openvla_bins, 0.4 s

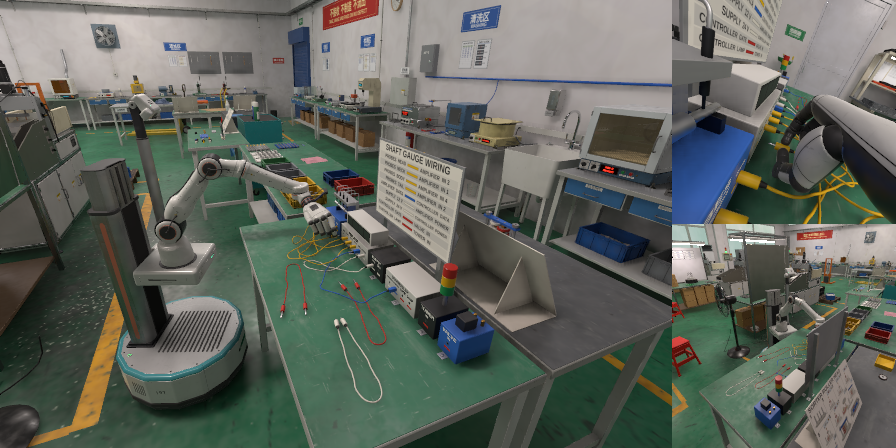R -11 66 1528, 41 90 15, 29 3 -96, 0, tips 25 52 154, 26 79 157, 9 64 89, -15 61 79, -31 60 72. Base. Camera 1554, 0 -91 -42

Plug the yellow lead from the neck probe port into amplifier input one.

138 124 131 140 130 133 0 128 127 128 128 130 128 128 128 128 128 128 128 128 128 128 128 128 128
